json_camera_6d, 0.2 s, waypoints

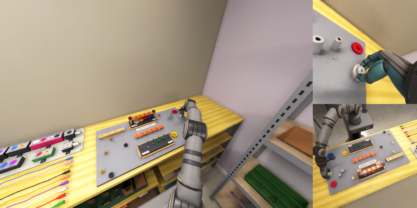R 224 98 914, 0 83 55, 3 -55 83, 19, tips 13 22 104, 20 54 105, 5 53 106. Base. Camera 625, 0 -83 -55
{"arm": {"position": [0.224, 0.098, 0.914], "rotation": [-1.000, -0.015, 0.021, 0.026, -0.553, 0.833], "gripper": 0.019, "thumb": [0.013, 0.022, 0.104], "index": [0.020, 0.054, 0.105], "middle": [0.005, 0.053, 0.106]}, "base": [0.000, 0.000, 0.000]}

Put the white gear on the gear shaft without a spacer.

{"arm": {"position": [0.214, 0.091, 0.898], "rotation": [-1.000, -0.010, 0.021, 0.023, -0.552, 0.833], "gripper": 0.005, "thumb": [0.013, 0.029, 0.103], "index": [0.020, 0.051, 0.104], "middle": [0.005, 0.048, 0.103]}, "base": [0.001, 0.000, -0.001]}
